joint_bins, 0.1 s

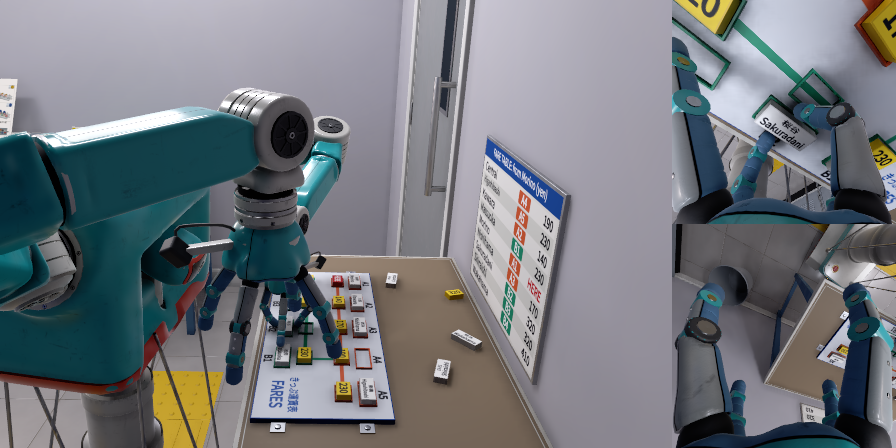R joints 123 92 -94 119 -59 95 153, 367 -331 1118, 0 0 -100, 22 98 0, 126, tips 0 -73 123, 72 0 123, 0 72 123, -72 0 123. L joints 86 52 -94 138 -104 72 109, 298 159 845, 0 0 -100, 100 6 0, 30, tips 0 22 123, 94 0 111, 0 -22 123, -94 0 111. Torso joints 407. Base. Camera 480 -838 1435, -8 93 -35, 99 10 3

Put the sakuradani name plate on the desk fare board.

128 128 128 128 128 128 128 255 128 128 128 128 128 128 128 128 128 128 128 128 130 129 130 129 131 129 128 65 128 129 128 128 128 128 128 128 128 128 128 128 128 128 128 128
